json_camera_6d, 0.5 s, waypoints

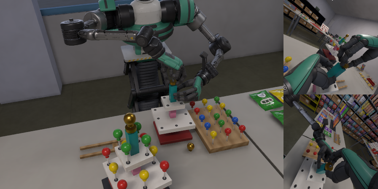R 126 -55 914, 5 83 56, 100 0 -9, 21, tips 15 30 124, 24 66 125, 6 65 125, -10 40 59, -21 40 54. L 143 -5 950, -95 31 1, -16 -55 82, 21, tips 14 -28 124, 23 -63 126, 6 -64 125, -10 -43 56, -22 -42 51. Base. Camera 754, -6 -83 -56
{"right": {"position": [0.126, -0.055, 0.914], "rotation": [0.073, -0.560, 0.825, 0.996, -0.003, -0.091], "gripper": 0.021, "thumb": [0.015, 0.030, 0.124], "index": [0.024, 0.066, 0.125], "middle": [0.006, 0.065, 0.125], "ring": [-0.010, 0.040, 0.059], "little": [-0.021, 0.040, 0.054]}, "left": {"position": [0.143, -0.005, 0.950], "rotation": [-0.260, -0.777, -0.573, -0.165, -0.550, 0.819], "gripper": 0.021, "thumb": [0.014, -0.028, 0.124], "index": [0.023, -0.063, 0.126], "middle": [0.006, -0.064, 0.125], "ring": [-0.010, -0.043, 0.056], "little": [-0.022, -0.042, 0.051]}, "base": [0.000, 0.000, 0.000]}

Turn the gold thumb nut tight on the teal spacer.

{"right": {"position": [0.126, -0.054, 0.914], "rotation": [0.857, -0.327, 0.398, 0.512, 0.457, -0.728], "gripper": 0.008, "thumb": [0.015, 0.034, 0.123], "index": [0.023, 0.064, 0.124], "middle": [0.006, 0.063, 0.124], "ring": [-0.011, 0.042, 0.057], "little": [-0.021, 0.042, 0.053]}, "left": {"position": [0.143, -0.004, 0.950], "rotation": [-0.269, -0.773, -0.575, -0.165, -0.551, 0.818], "gripper": 0.006, "thumb": [0.015, -0.049, 0.118], "index": [0.021, -0.048, 0.121], "middle": [0.005, -0.055, 0.121], "ring": [-0.011, -0.042, 0.056], "little": [-0.021, -0.040, 0.052]}, "base": [0.000, -0.001, 0.000]}
